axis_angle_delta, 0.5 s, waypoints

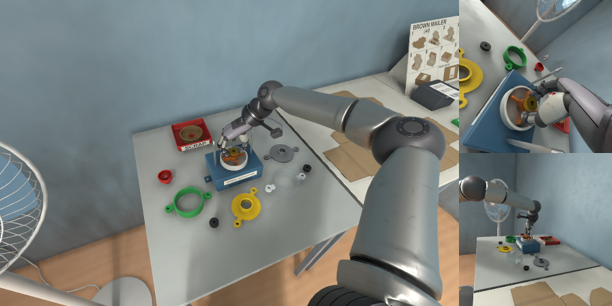R 530 -214 101, 0 -2 -100, 25 97 -2, 33, tips 12 16 105, 20 62 105, 5 62 105, -8 34 56. Base. Head -22 48. Camera 124 -32 580, 62 -26 -74, -38 -92 0

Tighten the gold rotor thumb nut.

position: 0.1 0.2 0.0; rotation: 0.01 0.01 1.00 60.7; gripper: 3.4; thumb: 0.0 0.0 0.0; index: 0.0 -0.1 0.0; middle: 0.0 0.0 0.0; ring: 0.0 0.0 0.0
base: 0.0 0.0 0.0
head: 0.1 0.0
